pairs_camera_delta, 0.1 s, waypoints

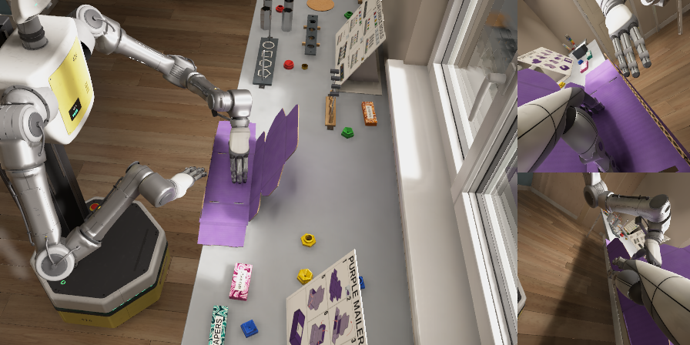R -248 83 1615, 4 58 82, 42 -75 51, 39, tips 31 105 101, 29 155 105, 5 165 110, -14 153 109. L -78 -19 1711, -1 68 73, -4 -73 68, 104, tips 9 10 133, 24 -110 135, 6 -114 135, -11 -113 131. Base. Camera 2056, 2 -67 -74

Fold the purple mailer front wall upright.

R: position x=+21 y=-2 z=-6 rotation rx=-6.6 ry=-1.1 rz=+4.0 grip=+1 thumb thumb_x=+0 thumb_y=+0 thumb_z=-1 index index_x=+0 index_y=+0 index_z=+0 middle middle_x=+0 middle_y=+0 middle_z=+0 ring ring_x=-8 ring_y=+6 ring_z=-7 | L: position x=-2 y=+4 z=+5 rotation rx=+1.7 ry=-0.3 rz=+0.4 grip=-1 thumb thumb_x=+0 thumb_y=-2 thumb_z=+0 index index_x=+0 index_y=-2 index_z=+0 middle middle_x=+1 middle_y=+6 middle_z=+2 | base forward=+0 left=+0 turn_left=+0.0
